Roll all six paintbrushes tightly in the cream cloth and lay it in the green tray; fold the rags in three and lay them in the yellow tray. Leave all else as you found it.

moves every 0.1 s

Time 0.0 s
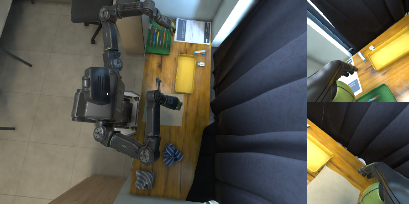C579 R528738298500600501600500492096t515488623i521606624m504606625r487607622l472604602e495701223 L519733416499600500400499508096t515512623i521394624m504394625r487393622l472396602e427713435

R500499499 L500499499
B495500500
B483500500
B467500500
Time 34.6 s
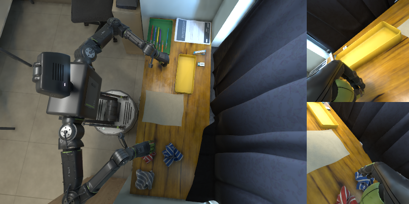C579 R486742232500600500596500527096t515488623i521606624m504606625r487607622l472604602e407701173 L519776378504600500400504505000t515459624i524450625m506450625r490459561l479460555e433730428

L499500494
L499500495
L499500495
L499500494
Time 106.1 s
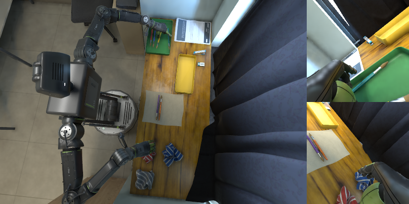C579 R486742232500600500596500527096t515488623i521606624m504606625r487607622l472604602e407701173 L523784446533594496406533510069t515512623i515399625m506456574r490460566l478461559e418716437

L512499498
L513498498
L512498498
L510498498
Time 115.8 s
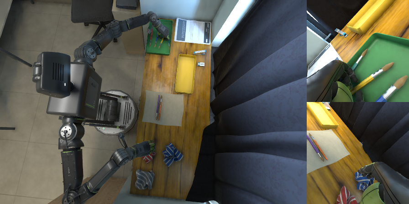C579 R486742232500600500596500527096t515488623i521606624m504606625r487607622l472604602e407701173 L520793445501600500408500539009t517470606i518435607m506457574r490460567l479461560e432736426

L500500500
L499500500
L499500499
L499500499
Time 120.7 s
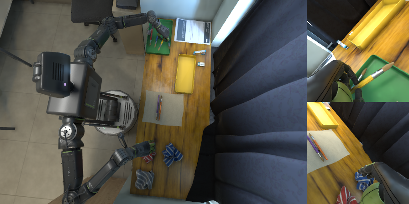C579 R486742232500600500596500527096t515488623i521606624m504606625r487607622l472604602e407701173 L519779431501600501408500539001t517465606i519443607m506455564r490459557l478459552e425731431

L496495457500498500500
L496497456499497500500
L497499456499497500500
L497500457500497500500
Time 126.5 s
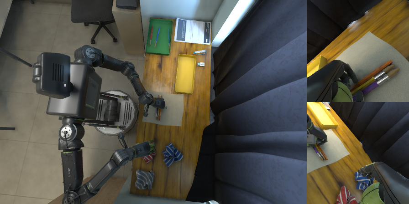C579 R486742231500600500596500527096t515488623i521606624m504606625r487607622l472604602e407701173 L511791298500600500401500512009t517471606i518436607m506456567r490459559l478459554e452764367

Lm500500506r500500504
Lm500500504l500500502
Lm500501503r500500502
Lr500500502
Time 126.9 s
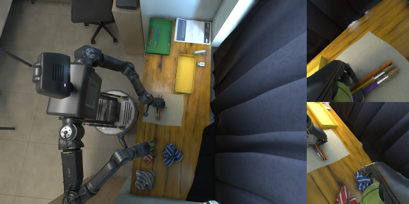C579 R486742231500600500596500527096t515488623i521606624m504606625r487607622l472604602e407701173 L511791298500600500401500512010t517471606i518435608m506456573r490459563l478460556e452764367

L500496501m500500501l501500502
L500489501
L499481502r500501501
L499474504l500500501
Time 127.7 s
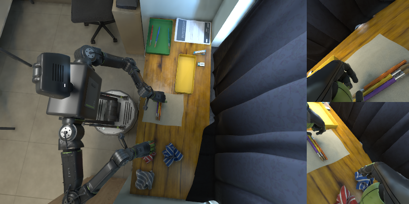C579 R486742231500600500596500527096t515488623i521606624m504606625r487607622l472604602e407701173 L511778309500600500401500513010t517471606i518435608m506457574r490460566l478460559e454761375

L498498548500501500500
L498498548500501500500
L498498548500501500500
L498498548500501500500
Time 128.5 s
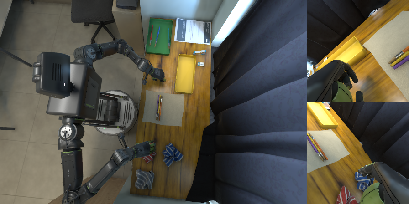C579 R486742231500600500596500527096t515488623i521606624m504606625r487607622l472604602e407701173 L509777350500600500401500516010t517471606i518435608m506457574r490460566l478460559e438754409

L497498547
L498498548500501500500
L498498548
L498498547500501500500
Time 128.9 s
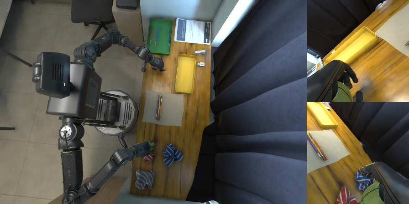C579 R486742232500600500596500527096t515488623i521606624m504606625r487607622l472604602e407701173 L508777370500600500401500517010t517471606i518435608m506457574r490460566l478460559e427745422

L498498547
L498498547500501500500e479467524
L498498547
L498498547500501500500
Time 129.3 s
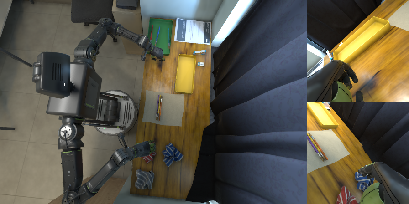C579 R486742232500600500596500527096t515488623i521606624m504606625r487607622l472604602e407701173 L508777391500600500402500519010t517471606i518435608m506457574r490460566l478460559e417732433

L498498547
L498498547500501500500
L498498547
L499497547501501500500e492474506
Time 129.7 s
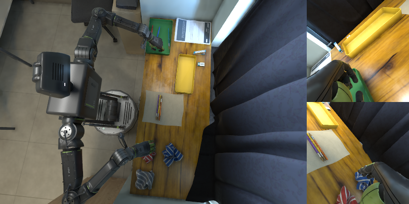C579 R486742232500600500596500527096t515488623i521606624m504606625r487607622l472604602e407701173 L507776411500600499402500520010t517471606i518435608m506457574r490460566l478460559e411717438

L499499546e494486503
L499502546500501500500e495499501
L499507545
L500511544
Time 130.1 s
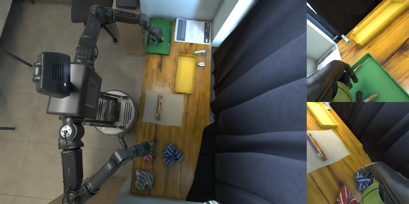C579 R486742232500600500596500527096t515488623i521606624m504606625r487607622l472604602e407701173 L507777429500600500402500521010t517471606i518435608m506457574r490460566l478460559e410716438

L501515540
L502515533
L502513524
L501510517
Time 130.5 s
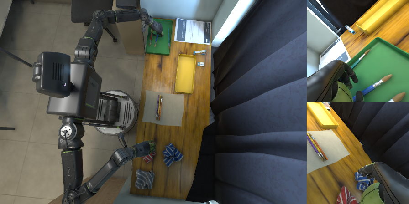C579 R486742232500600500596500527096t515488623i521606624m504606625r487607622l472604602e407701173 L507784446500600499402500521010t517471606i518435608m506457574r490460566l478460559e413724436

L500506510
L500502504
hold
hold
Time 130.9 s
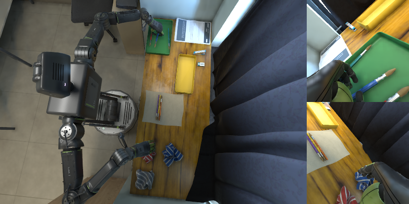C579 R486742232500600500596500527096t515488623i521606624m504606625r487607622l472604602e407701173 L508786449500600500402500521010t517471606i518435608m506457574r490460566l478460559e414726435

hold
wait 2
L499498499
hold
L500498499
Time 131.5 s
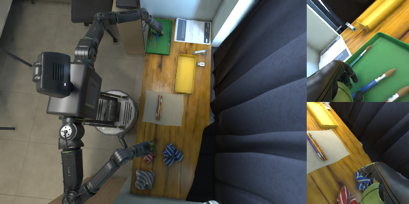C579 R486742232500600500596500527096t515488623i521606624m504606625r487607622l472604602e407701173 L508786449500600500402500521010t517471606i518435608m506457574r490460566l478460559e414726435

hold
hold
L499501499
L500504499
L500507499
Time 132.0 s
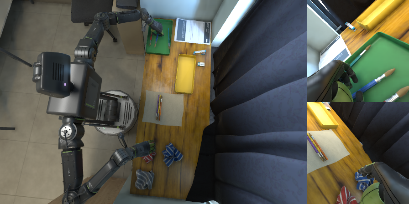C579 R486742232500600500596500527096t515488623i521606624m504606625r487607622l472604602e407701173 L507786449500600500402500521010t517471606i518435608m506457574r490460566l478460559e414727435

L500509499
L500510499
L500510499
L500509500
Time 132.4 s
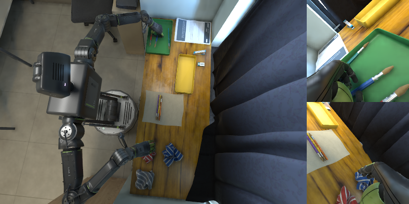C579 R486742232500600500596500527096t515488623i521606624m504606625r487607622l472604602e407701173 L508791449500600500402500521010t517471606i518435608m506457574r490460566l478460559e415730434

L499506500
hold
hold
L500499499
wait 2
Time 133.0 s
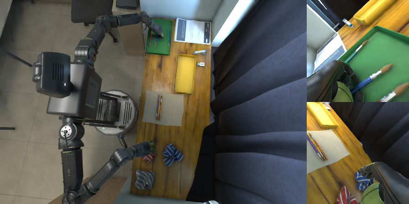C579 R486742232500600500596500527096t515488623i521606624m504606625r487607622l472604602e407701173 L508793449500600500402500521010t517471606i518435608m506457574r490460566l478460559e415731434

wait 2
L499500499
L499501499
hold
L500501500
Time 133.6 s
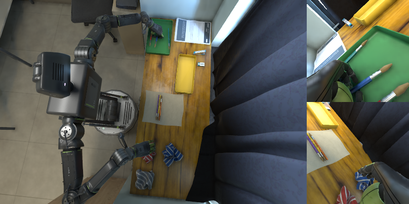C579 R486742232500600500596500527096t515488623i521606624m504606625r487607622l472604602e407701173 L508793449500600500402500521010t517471606i518436608m506457574r490460566l478460559e415731433

hold
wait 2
Lt500495500i500504500
hold
Li500504500
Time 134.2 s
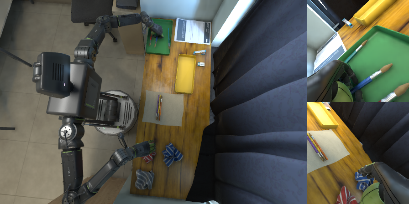C579 R486742232500600500596500527096t515488623i521606624m504606625r487607622l472604602e407701173 L508794449500600500402500521005t517468606i518439607m506457574r490460566l478460559e415731433

Li500504501
Lt500499500i500504501
Lt500502500i500504500
Lt500501500i500501500
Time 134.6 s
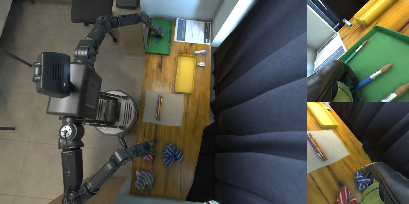C579 R486742232500600500596500527096t515488623i521606624m504606625r487607622l472604602e407701173 L508793449501600500402501521002t517466606i518442608m506457574r490460566l478460559e415731433

Lt501498499i501502499m500500498r500500498l501500499
Lt501496498m500500497r500500497l501500497
Lt500495498i500503499m500500497
Li500503499m500500497r500500497
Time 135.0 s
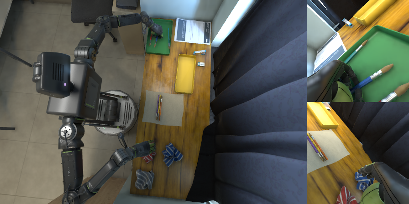C579 R486742232500600500596500527096t515488623i521606624m504606625r487607622l472604602e407701173 L508794449500600500402500521001t518465605i519443607m506456571r490460563l479460557e415731433

Lt500497499m500500497r500500497l500500498
Lm500500497l500500498
Lm500500497r500500497l500500498
Lm500500497l500499498
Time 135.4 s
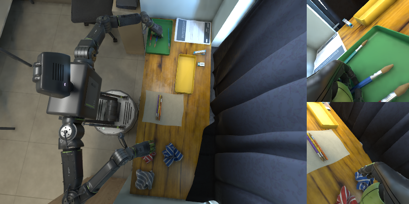C579 R486742232500600500596500527096t515488623i521606624m504606625r487607622l472604602e407701173 L508794449500600500402500521001t517465606i519443607m506456568r490460560l479460554e415731433

hold
Lt501497499m500499498r500499499l500499499
hold
hold
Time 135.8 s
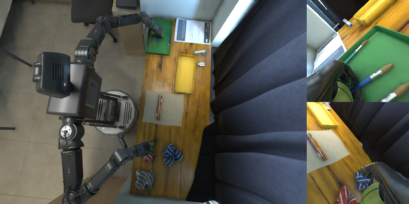C579 R486742232500600500596500527096t515488623i521606624m504606625r487607622l472604602e407701173 L508794449500600500402500521001t518465606i519443607m506455565r490459559l478459553e415731433

L499498499r500499499
L499495499
L499491500
L500488500
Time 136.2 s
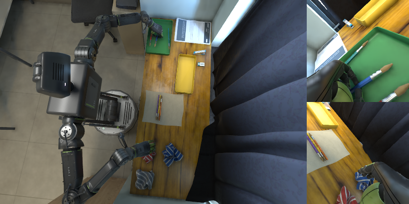C579 R486742232500600500596500527096t515488623i521606624m504606625r487607622l472604602e407701173 L508792449500600500402500521001t518465606i518443607m506455565r490459558l478459553e415730434

L500486499
L500486499
L499487500
L499487500
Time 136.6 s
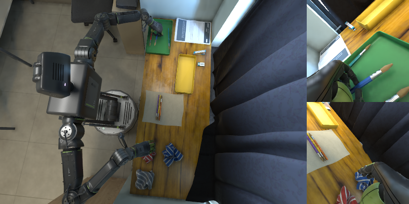C579 R486742232500600500596500527096t515488623i521606624m504606625r487607622l472604602e407701173 L508786449500600500402500521001t518465606i518443607m506455565r490459558l478459553e414727435

L500487499
L500487499
L500489499
L499492499
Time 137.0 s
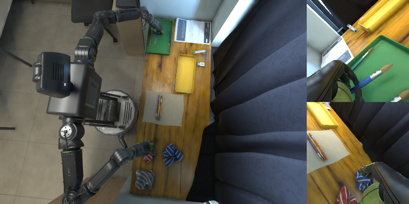C579 R486742232500600500596500527096t515488623i521606624m504606625r487607622l472604602e407701173 L508782449500600500402500521001t518465606i518443607m506455565r490459558l478459553e413724436

hold
hold
hold
L500497494
L499496488
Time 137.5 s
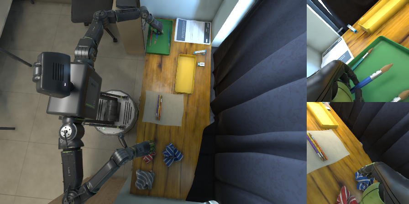C579 R486742232500600500596500527096t515488623i521606624m504606625r487607622l472604602e407701173 L508781448500600500402500521001t518465606i518443607m506455565r490459558l478459553e413724436

L498495480
L498494474
L498493466e494482504
L498492461
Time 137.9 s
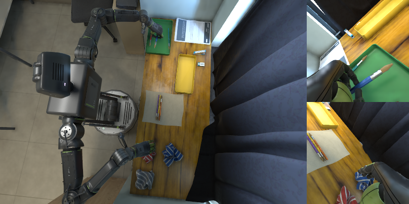C579 R486742232500600500596500527096t515488623i521606624m504606625r487607622l472604602e407701173 L507779437500600500402500521001t518465606i518443607m506455565r490459558l478459553e410718438

L498494457
L499497457
L500498458
L501499459500499500500
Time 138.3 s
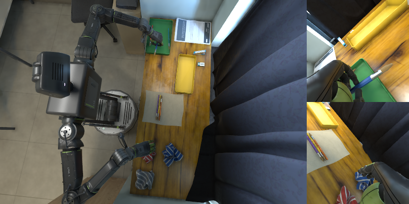C579 R486742232500600500596500527096t515488623i521606624m504606625r487607622l472604602e407701173 L507778419500600500402500521001t518465606i518443607m506455565r490459558l478459553e411714438

L502500458t500497499i501504498r500499499
L502501458499499500500
L502501458499499500500
L502500458500499500500
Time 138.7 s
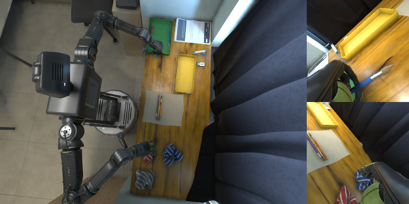C579 R486742232500600500596500527096t515488623i521606624m504606625r487607622l472604602e407701173 L508779401500600500402500520001t518465606i519443607m506455565r490458557l478459553e414725435

L502500458500499500500
L502501458500499500500
L502501458500499500500
L501500457500499500500
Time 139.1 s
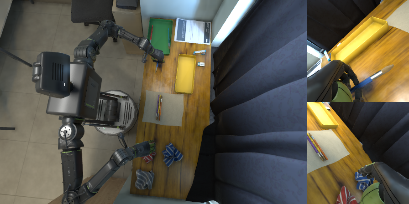C579 R486742232500600500596500527096t515488623i521606624m504606625r487607622l472604602e407701173 L509779383500600500402500518001t517465606i519443607m506455565r490458557l478459553e421738429

L501500457500499500500
L502500458500499500500
L502500459500499500500
L501501459
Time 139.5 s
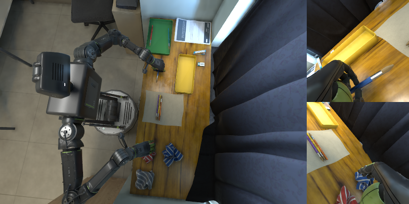C579 R486742232500600500596500527096t515488623i521606624m504606625r487607622l472604602e407701173 L510779365500600500401500516001t517465606i519443607m506455565r490458557l478459553e431748419

L501501458500499500500
L502500458
L502500459500499499500
L501501459
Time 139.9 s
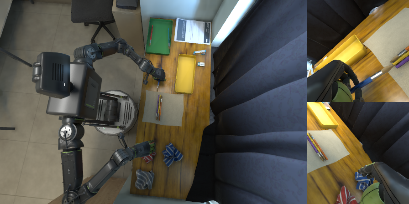C579 R486742231500600500596500527096t515488623i521606624m504606625r487607622l472604602e407701173 L511780346500600500401500515001t517465606i519443607m506455565r490458557l478459553e440755406

L501501459500499500500
L501501458
L501500458499499500500
L501500459
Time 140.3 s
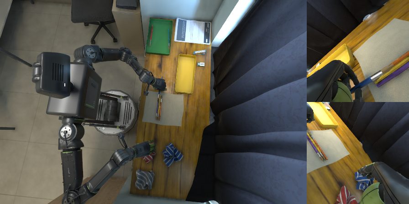C579 R486742231500600500596500527096t515488623i521606624m504606625r487607622l472604602e407701173 L512780328500600500401500514001t517465606i519443607m506455565r490458557l478459553e447760391

L501500460500498500500
L501501459
L501504459
L500508461e508501469
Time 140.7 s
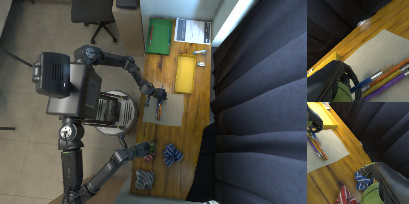C579 R486742231500600500596500527096t515488623i521606624m504606625r487607622l472604602e407701173 L513782310500600500401500512001t517465606i519443607m506455565r490458557l478459553e453761375

L499511468e505501476
L498512475
L498511483
L498508489
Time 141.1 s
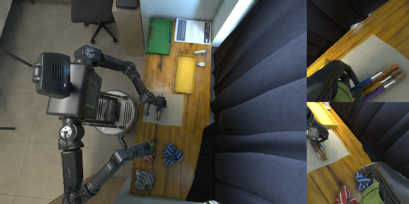C579 R486742231500600500596500527096t515488623i521606624m504606625r487607622l472604602e407701173 L513787298500600500401500512001t517465606i519443607m506455565r490458557l478459553e454762366

L498504495
hold
hold
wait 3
L500499502
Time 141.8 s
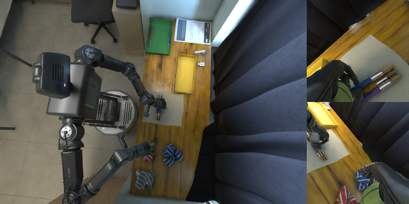C579 R486742231500600500596500527096t515488623i521606624m504606625r487607622l472604602e407701173 L512788297500600500401500512001t517465606i519443607m506455565r490458557l478459553e454762365

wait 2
L499499501
hold
L499500501500499500500
hold
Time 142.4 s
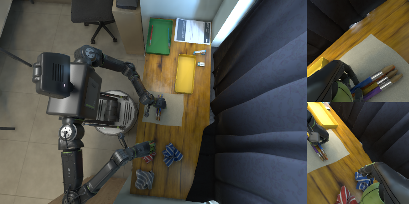C579 R486742231500600500596500527096t515488623i521606624m504606625r487607622l472604602e407701173 L512788297500600500401500512001t517465606i519443607m506455565r490458557l478459553e454763365

L499501501
L499502501500499499500
L499503501
L499503500500499500500
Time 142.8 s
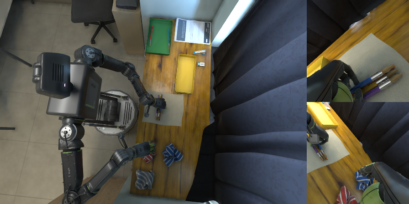C579 R486742231500600500596500527096t515488623i521606624m504606625r487607622l472604602e407701173 L512790297501600500401500510001t517465606i519443607m506455565r490458557l478459553e453763365

L499503501
L499503501500499500500
L499502501
hold
